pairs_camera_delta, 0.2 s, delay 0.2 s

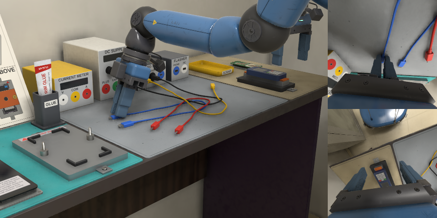R 352 -142 1297, 0 94 33, -83 19 -53, 94. L -109 4 1136, -30 95 13, 55 28 -79, 12. Base. Camera 400, 0 -94 -33

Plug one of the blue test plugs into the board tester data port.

R: position x=+0 y=+0 z=+0 | L: position x=+1 y=-8 z=-3 grip=-12
